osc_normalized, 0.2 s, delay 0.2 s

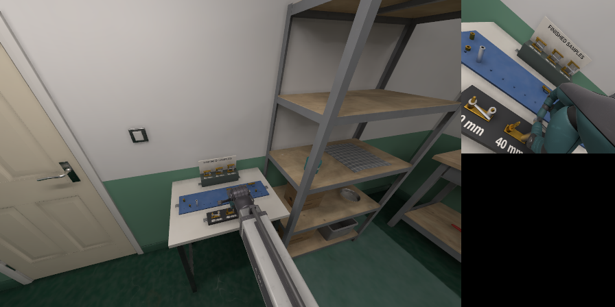R 617 228 78, 1 0 -100, 96 28 1, 0, tips 18 36 104, 19 59 104, 7 33 70, -8 29 65, -17 31 57. Base. Camera 43 180 783, 84 8 -53, 9 -100 0

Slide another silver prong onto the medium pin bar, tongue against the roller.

[-0.009, 0.011, -0.026, -0.002, -0.003, -0.029, 0.99, 0.000, 0.000, 0.000, 0.000, 0.000, 0.000, 0.000, 0.000, 0.000, 0.000, 0.000, 0.000, 0.000, 0.000, 0.000, 0.000, 0.000, 0.000]
